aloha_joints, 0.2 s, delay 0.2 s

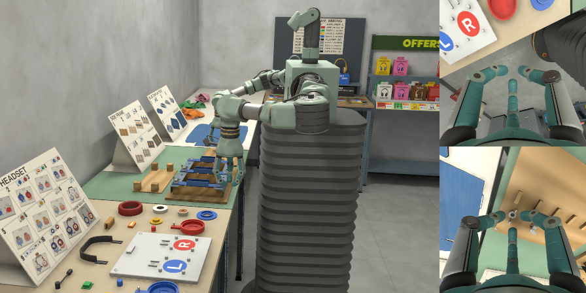R joints 52 76 -75 86 -121 80 90, 399 -544 34, 0 0 -100, 22 98 0, 30, tips 0 -23 146, 20 12 147, -20 11 146. L joints 105 87 -110 130 -125 103 -78, 315 410 188, 0 0 -100, 0 -100 0, 21, tips 0 19 146, 16 -9 147, -16 -9 147. Torso joints 433. Base. Camera 276 1729 702, 5 -96 -29, -100 -6 1
[1.828, 1.511, -1.919, 2.276, -2.182, 1.801, -1.369, 0.15, 0.000, 0.019, 0.146, 0.016, -0.009, 0.147, -0.016, -0.009, 0.147, 0.913, 1.318, -1.305, 1.501, -2.108, 1.404, 1.576, 0.21, 0.000, -0.023, 0.146, 0.020, 0.012, 0.147, -0.020, 0.011, 0.146, 0.433, 0.000, 0.000, 0.000]

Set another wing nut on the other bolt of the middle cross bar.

[1.828, 1.511, -1.919, 2.276, -2.182, 1.801, -1.369, 0.15, 0.000, 0.019, 0.147, 0.016, -0.009, 0.147, -0.016, -0.009, 0.147, 0.876, 1.289, -1.314, 1.460, -2.096, 1.347, 1.509, 0.18, 0.000, -0.020, 0.146, 0.017, 0.010, 0.147, -0.017, 0.010, 0.146, 0.433, 0.000, 0.000, 0.000]
